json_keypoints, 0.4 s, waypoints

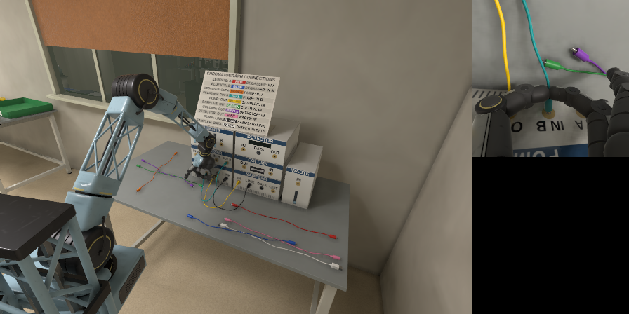R 786 -148 45, 20 12 -97, 12 98 14, 0, tips 0 -13 159, 30 97 175, 0 6 161, -30 97 176. Base. Camera -340 -492 774, 88 13 -45, 16 -99 4
{"arm": {"points": [761.8, -161.7, 161.8, 784.4, -157.4, 43.6, 786.8, -137.7, 46.5], "thumb": [0.0, -13.2, 158.5], "index": [30.3, 97.0, 175.0], "middle": [0.0, 5.8, 161.2], "ring": [-30.3, 97.1, 175.6]}, "base": [0.0, 0.0, 0.000]}

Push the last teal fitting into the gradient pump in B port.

{"arm": {"points": [767.2, -156.2, 170.5, 790.3, -151.8, 52.5, 792.6, -132.1, 55.3], "thumb": [0.0, -9.2, 156.5], "index": [30.3, 113.7, 165.5], "middle": [0.0, -2.1, 157.3], "ring": [-30.3, 113.4, 166.0]}, "base": [0.1, 0.0, 0.000]}
